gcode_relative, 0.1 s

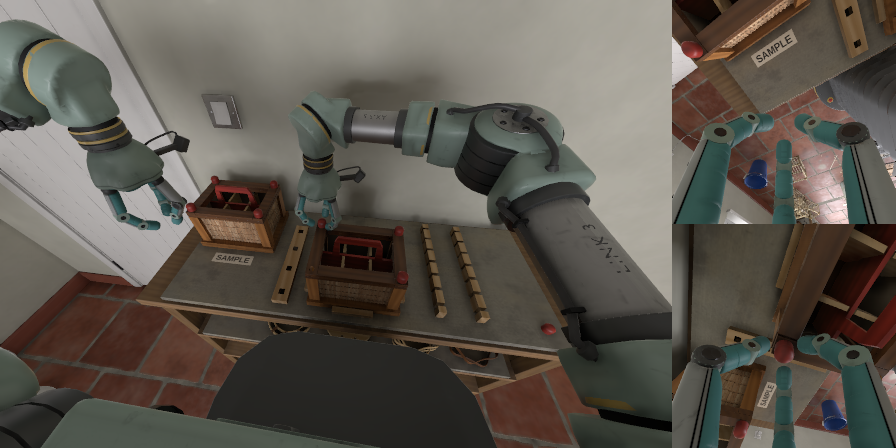R 494 101 175, 0 0 -100, -99 17 0, 34, tips 0 -25 146, 22 12 146, -21 12 146. L 373 385 264, 0 0 -100, 0 -100 0, 26, tips 0 21 147, 18 -11 147, -18 -10 147. Base. Camera 106 14 567, 69 9 -72, 13 -99 0

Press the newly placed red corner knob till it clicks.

T1 G91 G1 X-0.2 Y-0.2 Z4.6 A0.0 B0.0 C0.0 S33.3
T2 G91 G1 X0.0 Y0.0 Z0.0 A0.0 B0.0 C0.0 S26.1
